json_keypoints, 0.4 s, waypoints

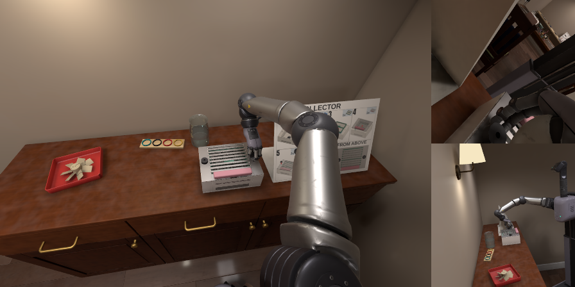R 415 -421 956, -1 0 -100, -93 38 0, 19, tips 13 24 104, 21 55 105, 5 55 105, -9 36 47. Base. Head -33 46. Camera 118 -48 1485, 58 -38 -72, -55 -83 0
{"arm": {"points": [415.5, -420.4, 1076.3, 432.8, -427.9, 956.2, 396.7, -413.3, 956.3], "thumb": [13.1, 23.6, 104.2], "index": [20.8, 54.9, 105.3], "middle": [5.4, 55.5, 105.4], "ring": [-8.8, 35.6, 47.3]}, "base": [0.0, 0.0, 0.000], "head": [-0.584, 0.798]}

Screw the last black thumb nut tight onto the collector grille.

{"arm": {"points": [416.3, -419.3, 1076.5, 436.1, -425.1, 956.4, 395.1, -413.5, 956.6], "thumb": [13.1, 21.4, 104.3], "index": [20.6, 57.5, 105.4], "middle": [5.5, 57.9, 105.4], "ring": [-8.8, 35.7, 47.2]}, "base": [0.1, 0.2, 0.000]}
